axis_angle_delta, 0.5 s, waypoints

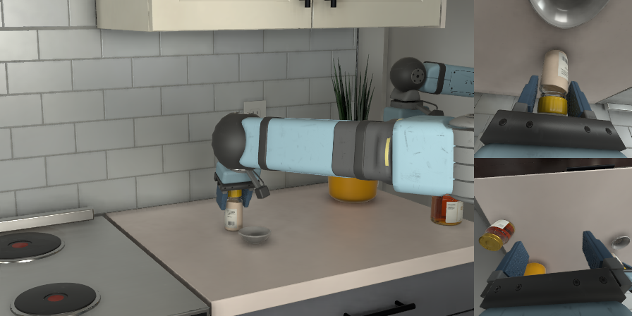R 539 -108 205, 0 0 -100, 0 100 0, 94. L 839 149 72, 38 -8 -92, 20 98 0, 49. Camera -490 1068 514, 80 -56 -21, -58 -82 0

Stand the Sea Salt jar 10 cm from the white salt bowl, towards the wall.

left position: 0.0 0.0 1.7; gripper: 9.4
